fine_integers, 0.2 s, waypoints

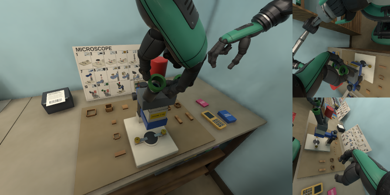R 503 -404 304, 0 0 -100, 45 89 0, 43, tips 15 18 124, 23 76 125, 6 76 125, -10 40 66, -22 39 60. L 359 -96 340, 53 4 -85, 45 83 32, 28, tips 16 -25 124, 24 -69 125, 7 -68 125, -10 -43 56, -22 -42 51. Base. Head -14 26. Camera 182 -23 442, 76 -22 -61, -24 -97 5
50299,-40354,30351,7282,30507,-37,4305,1468,1769,12421,2349,7571,12521,616,7576,12470,-1009,3998,6565,-2164,3888,5957,35908,-9596,33987,7386,25026,2677,2804,1585,-2522,12430,2405,-6862,12520,656,-6792,12487,-983,-4276,5575,-2177,-4157,5074,0,0,0,-2498,4521

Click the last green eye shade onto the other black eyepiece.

50308,-40348,30355,7282,30508,-37,4285,1471,1716,12397,2327,7536,12523,616,7642,12473,-1013,4002,6541,-2100,3897,5964,36539,-9547,33187,7316,25009,2565,1420,1735,-4327,11928,2274,-6013,12308,630,-5845,12135,-992,-4296,5543,-2141,-4158,5077,-8,-19,4,-2486,4526
